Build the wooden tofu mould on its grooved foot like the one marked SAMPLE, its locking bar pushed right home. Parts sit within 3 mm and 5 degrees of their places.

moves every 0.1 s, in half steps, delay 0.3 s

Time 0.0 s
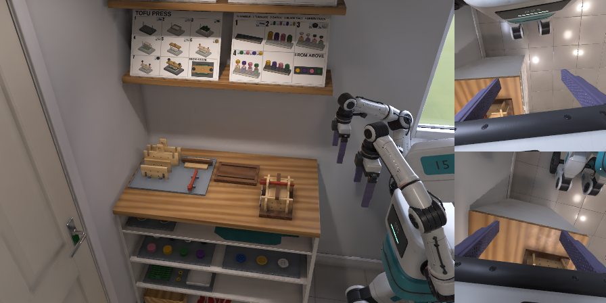C535 R623755602500600500491500400128e691719613 L620735511500600500492500400128e646704450

hold
B500500503
B501500510
B503500520
B505500530
R498500498 B506500539
R498500498 B507500548
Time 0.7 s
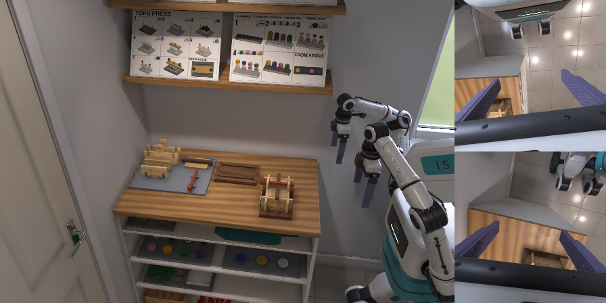C535 R620755600500600500494500400128e687719613 L620735509500600500495500400128e647704449

L500500498 B508501556
B509501562
B510501568
B510500573
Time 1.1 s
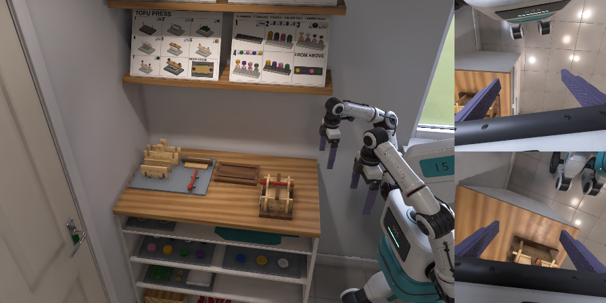C535 R603755588500600500508500400128e668719610 L616735498500600500509500400128e652704442

R498500500 B511500577
B511501579
R500500498 L500500498 B511501580
B511501580
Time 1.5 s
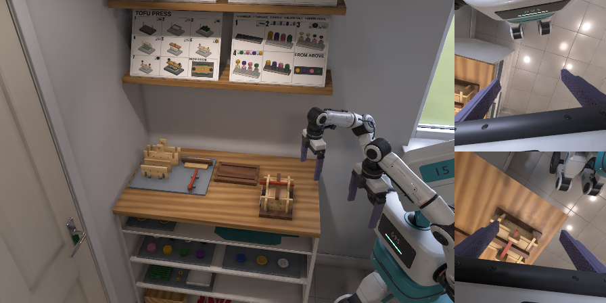C535 R581755566500600500530500405128e639719602 L613735481500600500530500405128e660704434

B512501579
B511501576
B510501572
B509501566
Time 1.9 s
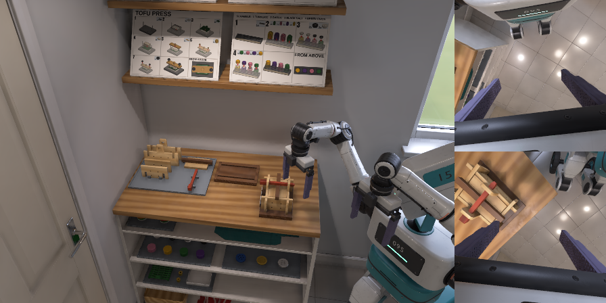C535 R563755536500600500552500415128e611718585 L614735461500600500552500415128e671704427

B509500560
B508500553
B506500545
R500500502 L500500502 B505500537
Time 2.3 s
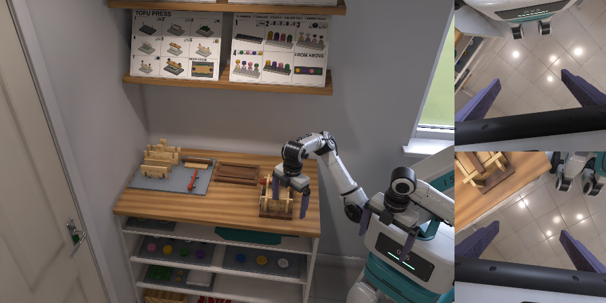C535 R554755508500600500568500427128e590718565 L619735445500600500569500427128e682704423

B504500527
B503500517
R500500504
B503500498
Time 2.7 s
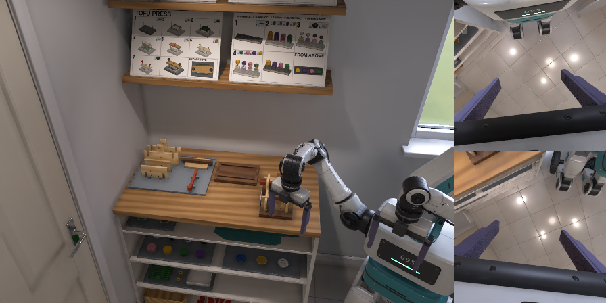C535 R551755492500600500576500435128e582718555 L623735437500600500576500435128e687704423

R500500502 B509500490
L498500500 B516500482
B524500474
B531499467
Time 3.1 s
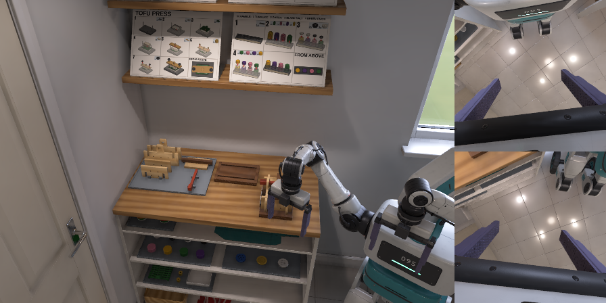C535 R550755491500600500577500436128e580719552 L623735436500600500577500436128e688704422

R500500500 B537498460
B542498454
B548498448
L498500500 B553498442
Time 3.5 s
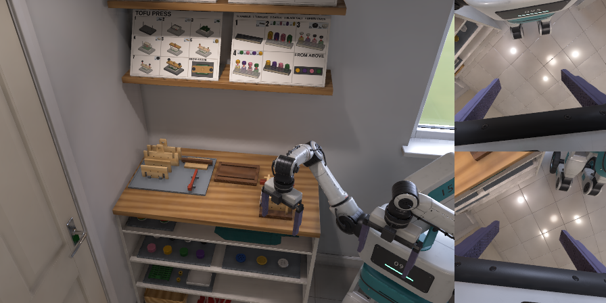C535 R542755493500600500570500428128e578719552 L609735431500600500570500428128e672704411

R498502500 B558497436
R498502502 B562496432
B565495428
R500500502 B568495425
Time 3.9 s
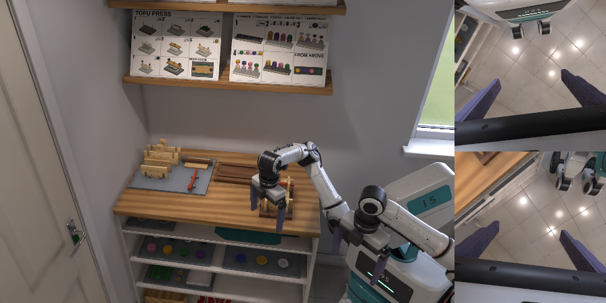C535 R531755499500600500558500419128e575719552 L587735428500600500559500419128e651704401

B570495423
B571495422
B571495421
B571495421
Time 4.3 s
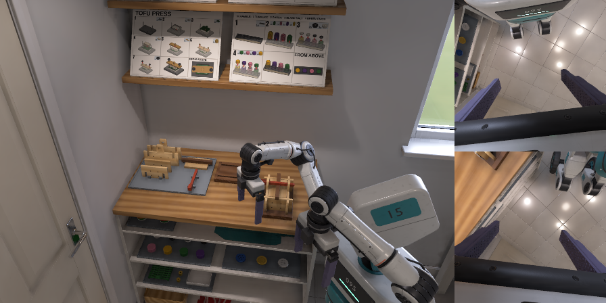C535 R514755514500600500536500407128e570719553 L551735430500600500536500407128e601704387

B571495422
B570495424
B567495426
L502500502 B564496429
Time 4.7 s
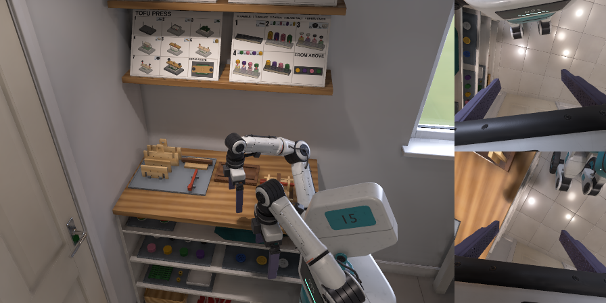C535 R503755528500600500516500401128e566719555 L522735439500600500516500401128e567704386

B561496433
R500500500 B557497438
B552497443
B547498448
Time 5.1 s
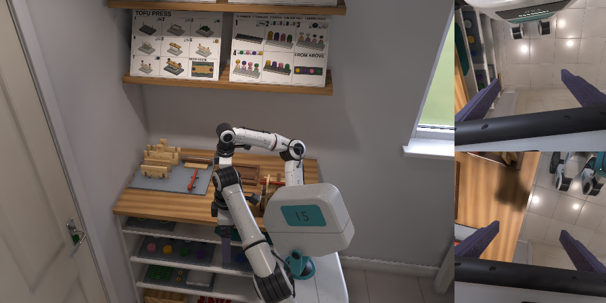C535 R495755546500600500494500400128e563719558 L494735454500600500494500400128e526704393

B541498455
B535499462
R500500498 L500500498 B528499469
B522500475
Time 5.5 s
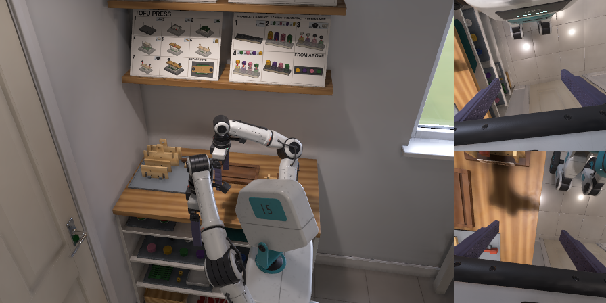C535 R491755561500600500476500403128e560719561 L473735472500600500476500403128e489704408

B515500483
R500498500 B508500491
R500498500
hold
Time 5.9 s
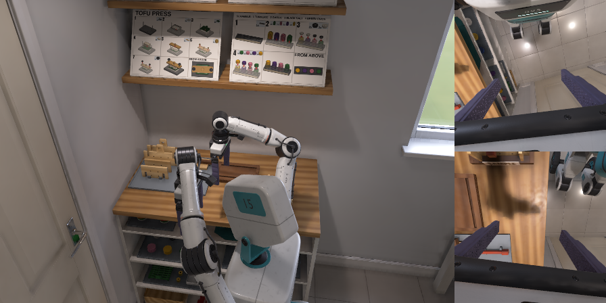C535 R490755567500600500468500405128e559719562 L466735480500600500469500405128e478704414

hold
hold
hold
B503500500
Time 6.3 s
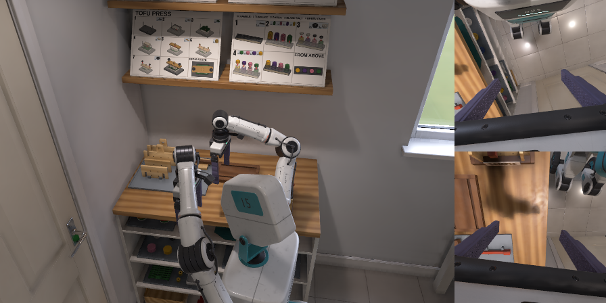C535 R490755568500600500468500405128e558719563 L465735480500600500468500405128e476704415

B510500502
B522500504
B534500505
B544500507
B552500508
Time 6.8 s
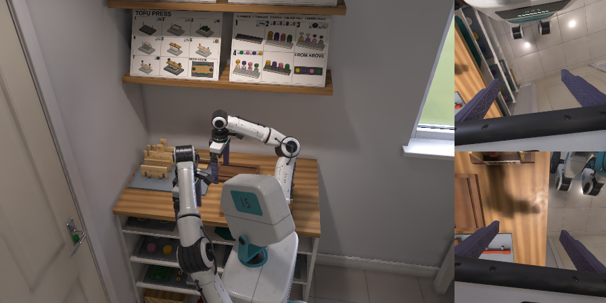C535 R489755568500600500468500405128e557719563 L464735481500600500468500405128e474704416

B558501509
B563501510
B565501511
B565500511
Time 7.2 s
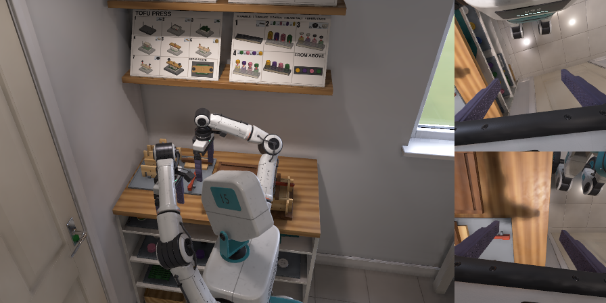C535 R469755573500600500470500405128e537719569 L446735485500600500470500405128e458704420

B563500510
B559501509
B553501509
B545500508
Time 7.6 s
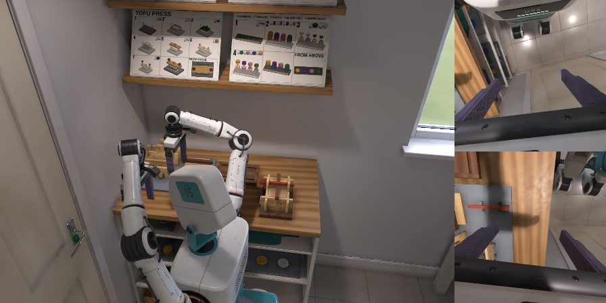C535 R438755580500600500473500404128e507719578 L418735491500600500473500404128e432704426

B536500506
B525500504
B514500502
hold
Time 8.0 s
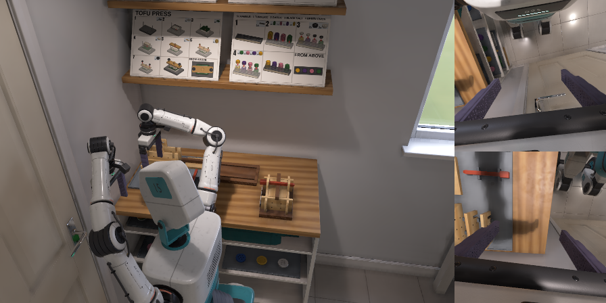C535 R410755585500600500476500403128e477719585 L392735495500600500476500403128e407704432

hold
hold
hold
hold
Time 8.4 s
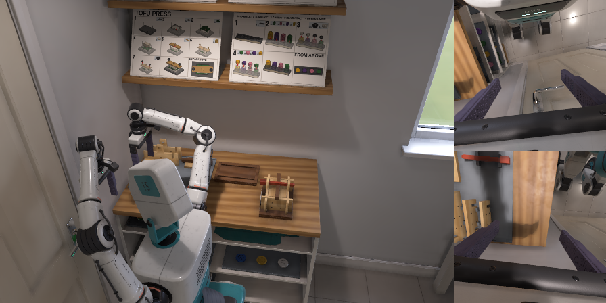C535 R404755586500600500476500403128e473719586 L387735496500600500476500403128e404704432

R502478504503494512460
R504456508506488526460
R507438512510484539460
R509430515513482545500
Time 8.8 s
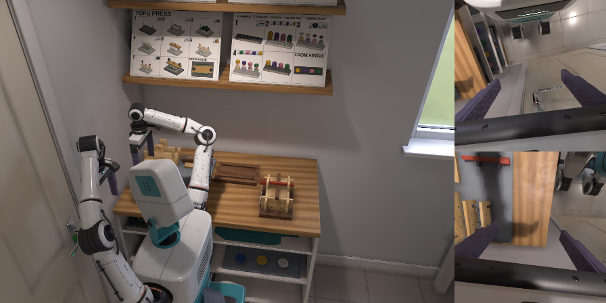C535 R405755586499600500477500403128e475719586 L388735496500600500476500403128e404704432

R513424517515482547500e566532502
R517422517515482549460e564534500
R521420515517484549474
R523422515519484547500
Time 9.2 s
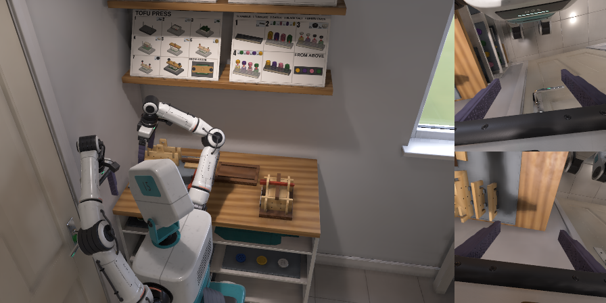C535 R406743588473596506487502401111e483724588 L387735496500600500476500403128e404704432

R525426515519486547500
R529426516519486547500
R533428516519488547500
R533428516519490547500
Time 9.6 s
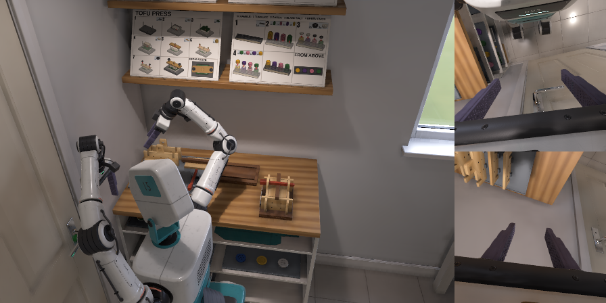C535 R410726592440579512498513401064e495733590 L388735496500600500476500403128e404704432

R537430516519490545500
R539432516521490545500
R541436516519494545500
R541438516519496545500
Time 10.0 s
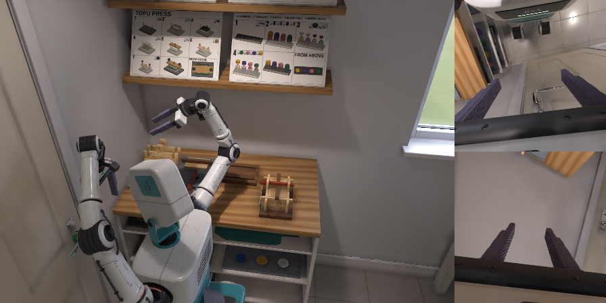C535 R417710595415550514500527404064e498747595 L388735496500600500476500403128e404704432

R541442514520496541500
R539446514518496539500
R539452514516498537500
R537456514514500535500
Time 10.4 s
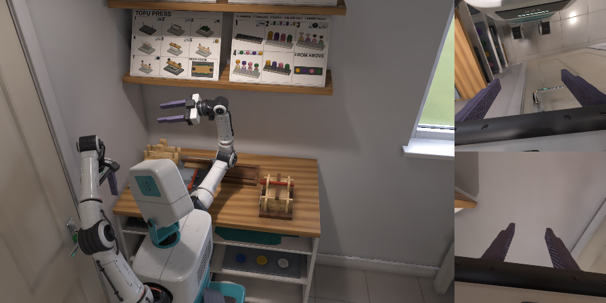C535 R428694599402512514492542410064e493761603 L387735496500600500476500403128e404704432

R533460512512500533500
R531462510512500531500
R531464512512500531500
R535464514512502533500
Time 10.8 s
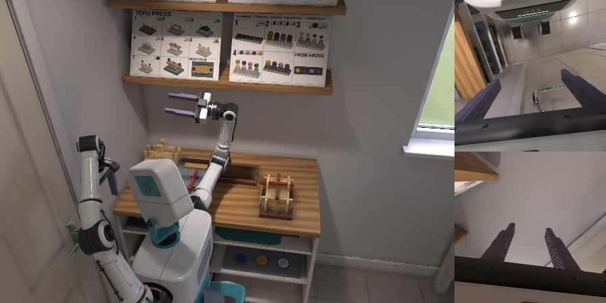C535 R435685602402486512482548414064e486767606 L387735496500600500476500403128e404704432

R541460516512504537500
R547454517513504545500
R551450521517506551500
R555448523517508557500
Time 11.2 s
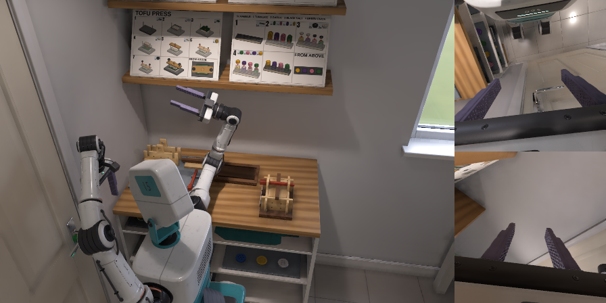C535 R442677604408462510470551419064e477771609 L387735496500600500476500403128e404704432

R557450521514510561500
R553452519510512561500
R547458517506512560500
R543464513504512560500
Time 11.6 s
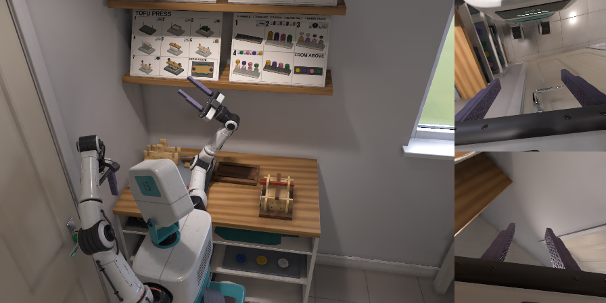C535 R455664609433426507446543428064e456777610 L387735496500600500476500403128e404704432

R536474508503512558500
R528482506499512554500
R522490501495508552500
R520498497493506552500
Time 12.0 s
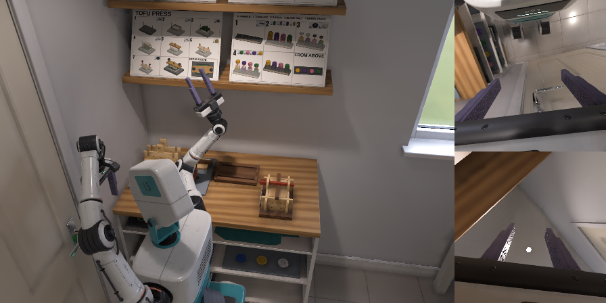C535 R465656612472404507425517436064e436781605 L387735496500600500476500403128e404704432

R516510497489504551500
R514520497487502549500
R510532499485498549500
R506542502481494549500
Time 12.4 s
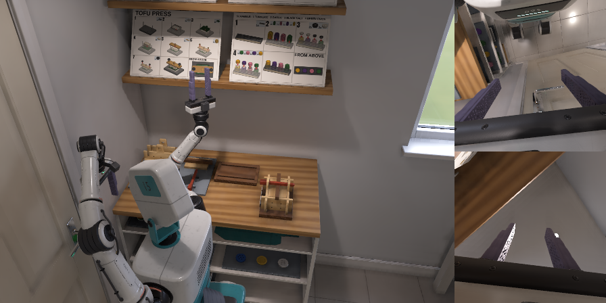C535 R470654613507401510421489440064e421782598 L387735496500600500476500403128e404704432

R501552510481490545500
R497556514483488543500
R495564524481486543500
R488570529481482543500
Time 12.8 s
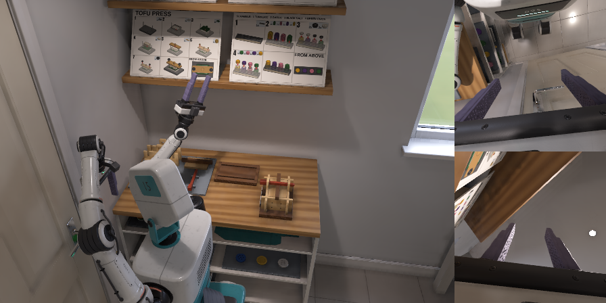C535 R472662613545414524435450443064e396778574 L387735496500600500476500403128e404704432

R482580539481478543500
R473592551481476547500e482496439
R464602560481474551500
R456606568483474553500
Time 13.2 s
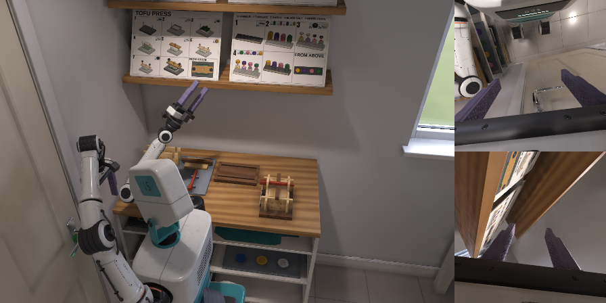C535 R470677618565436541462426445064e388776556 L387735496500600500476500403128e404704432

R450606569483476553500
R448608571483476551500
R446606571485478551500
R442604571487482553500
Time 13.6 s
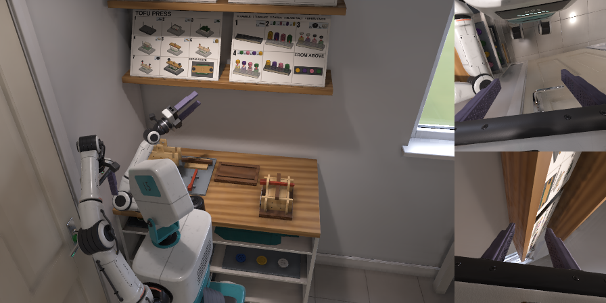C535 R462699631574469560503412452064e385774547 L387735496500600500476500403128e404704432

R440602571485484553500
R440602569485486555500
R438602564485490557500
R436604562483492557500
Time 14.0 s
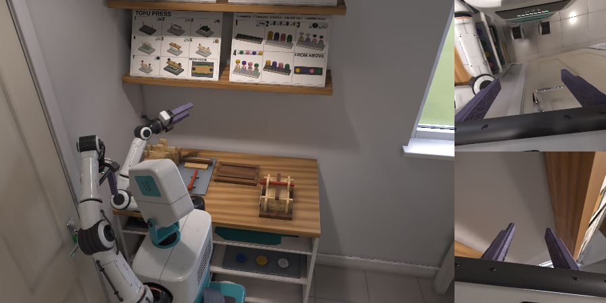C535 R451719645570500571538416463064e385770545 L387735496500600500476500403128e404704432

R432602560483494559500
R431598554481496559500
R429590546479498559500
R428584538479498559500
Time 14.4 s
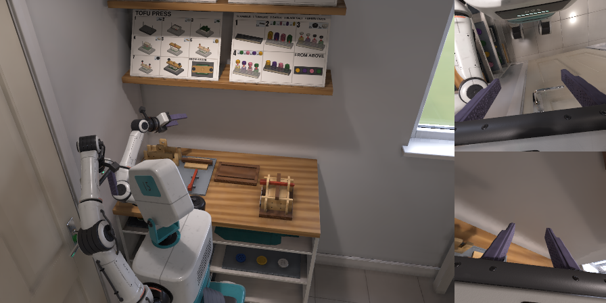C535 R438742659557536574573436475064e387762550 L387735496500600500476500403128e404704432

R430572530481500555500
R435558522481502549500
R447542513484502541500
R461528508486500529500
